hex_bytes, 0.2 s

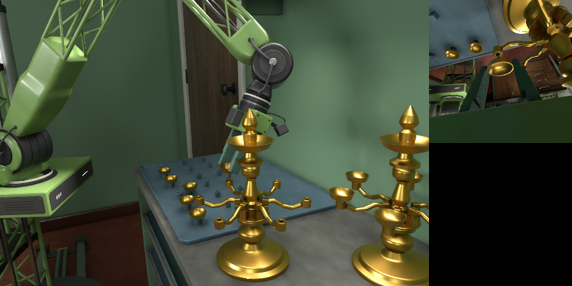R 18 244 699, -43 88 -18, 37 -1 -93, 44. Base. Camera 1170, -1 25 97, 100 5 0

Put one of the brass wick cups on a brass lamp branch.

80B800818800800800B1C800800800
